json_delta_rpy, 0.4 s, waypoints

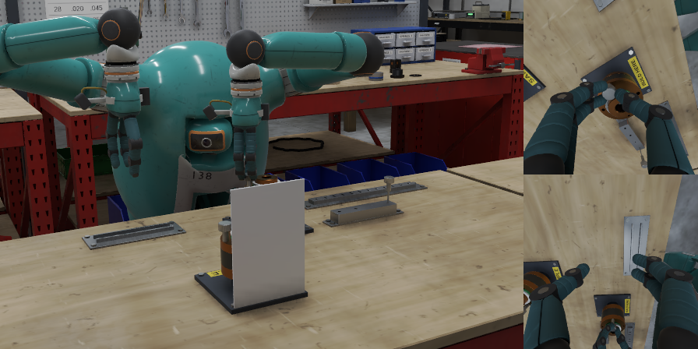R 436 -302 1026, 1 -1 -100, -100 0 -1, 61, tips 0 -40 146, 12 38 147, -12 38 147. L 441 -65 981, 0 0 -100, -83 56 0, 9, tips 0 14 145, 12 -13 146, -12 -13 146. Base. Camera 1627 -632 1320, -86 43 -26, 45 89 -2

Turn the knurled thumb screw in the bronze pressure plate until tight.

{"right": {"position": {"x": 0.4, "y": 0.1, "z": 0.1}, "grip": 0.49, "thumb": {"thumb_x": 0.0, "thumb_y": -0.5, "thumb_z": 0.0}, "index": {"index_x": 0.0, "index_y": 0.4, "index_z": 0.0}, "middle": {"middle_x": 0.0, "middle_y": 1.2, "middle_z": 0.0}}, "left": {"position": {"x": 0.4, "y": 0.7, "z": 0.0}, "rotation": {"roll": 0.1, "pitch": 0.3, "yaw": -19.3}, "grip": 0.00, "thumb": {"thumb_x": 0.0, "thumb_y": -21.6, "thumb_z": -11.7}, "index": {"index_x": 0.0, "index_y": 15.8, "index_z": -6.9}, "middle": {"middle_x": 0.0, "middle_y": 17.6, "middle_z": -7.8}}}
